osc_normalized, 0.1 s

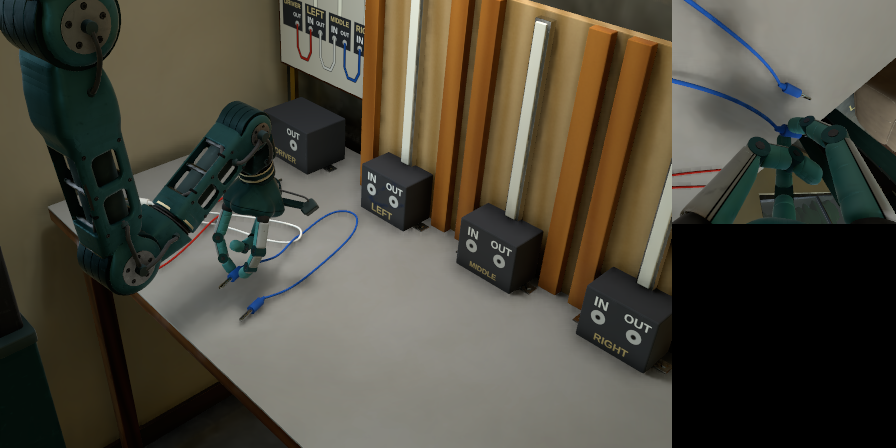R 308 20 884, -40 -13 -91, -86 -29 42, 22, tips 0 30 107, 12 7 153, -13 7 154. Base. Camera -250 -824 1638, 56 61 -56, 74 -67 1

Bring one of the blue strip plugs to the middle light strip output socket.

[0.054, -0.061, 0.031, 0.050, -0.059, 0.104, 0.89, 0.000, 0.000, 0.000, 0.000, 0.000, 0.000, 0.000, 0.000, 0.000, 0.000, 0.000, 0.000]
